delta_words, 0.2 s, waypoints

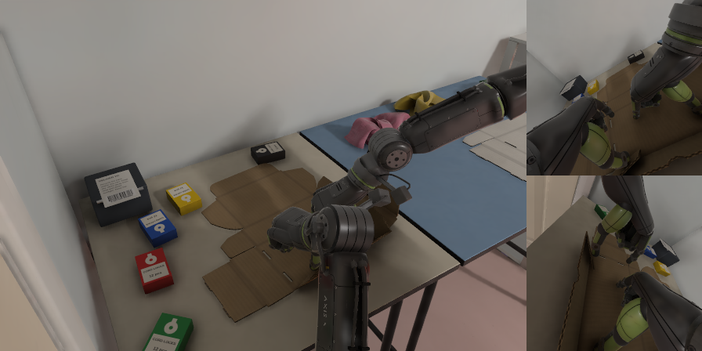R 119 604 607, -1 100 1, -99 -1 -17, 75, tips 15 -15 121, 15 105 124, 6 44 74, -10 40 66, -21 39 60. L 48 563 538, 1 98 20, 61 16 -78, 46, tips 15 -5 124, 15 -90 125, 6 -44 74, -10 -40 66, -21 -39 60. Base. Camera 616, -2 59 81, 100 3 0

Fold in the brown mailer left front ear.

R right 4 down 16 away 1 tipaway 0 close 15t497508502i501501499m500500499r500500499l500500500 L right 2 up 1 near 1 tipnear 1 open 1t501501500i500500500m500500501l500500500
